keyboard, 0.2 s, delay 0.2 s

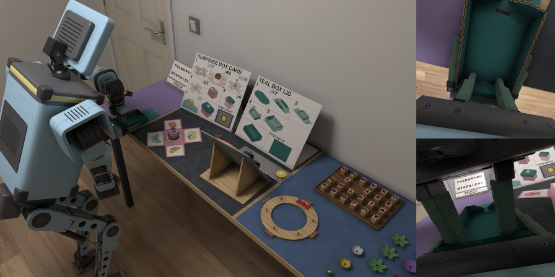R -422 1099 1561, 73 1 68, 68 1 -73, 101. L -461 1092 1524, 1 100 1, 68 0 -73, 40. Base. Camera 1917, -2 62 79, 100 3 0

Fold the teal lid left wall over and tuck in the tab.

R> x5 L> f6
